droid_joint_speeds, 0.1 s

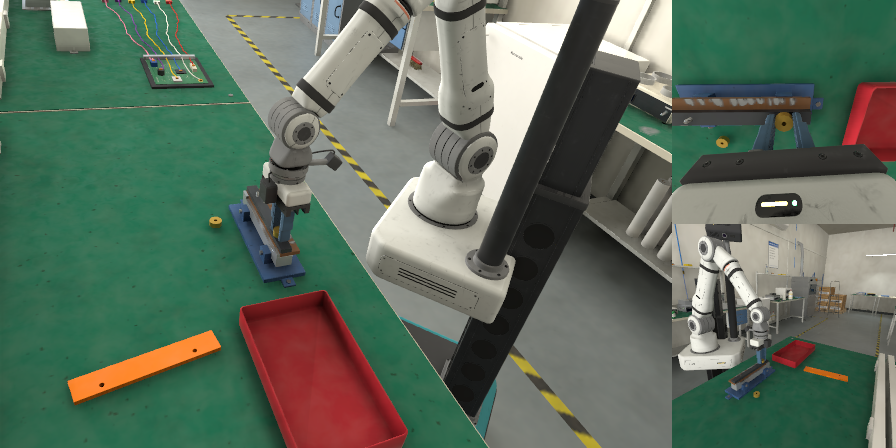R joints -55 18 124 0 38 1, 301 343 79, 1 1 -100, -81 58 0, 25. Torso joints 411. Base. Camera -50 1059 689, 26 -77 -59, -89 -42 15

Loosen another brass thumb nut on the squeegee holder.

[0.01, -0.01, 0.00, 0.01, 0.01, -1.03, 1.00, 0.000, 0.000, 0.000, 0.00]
